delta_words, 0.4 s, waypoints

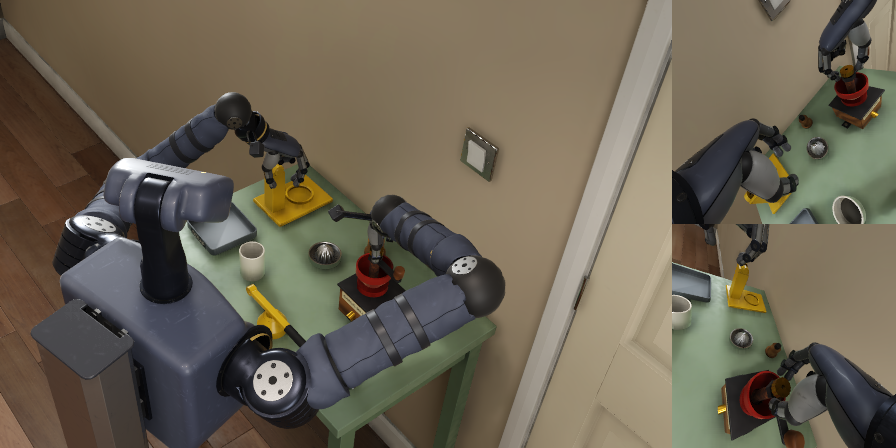R 151 1246 1258, 0 100 -1, 7 1 100, 35, tips 15 22 125, 23 72 126, 7 71 125, -10 40 66, -21 39 59. L -49 1192 1403, 0 100 0, -94 0 -35, 35, tips 15 -22 124, 24 -72 125, 6 -72 125, -10 -40 66, -21 -39 59. Base. Camera 1449, 4 68 73, 100 -5 0

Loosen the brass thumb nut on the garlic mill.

R right 1 down 1 away 1 cw 43 open 1t500500500m500500500r500500500l500500500 L right 1 close 1t500499500i500500500m500500500r500500499l500500500 B500500500
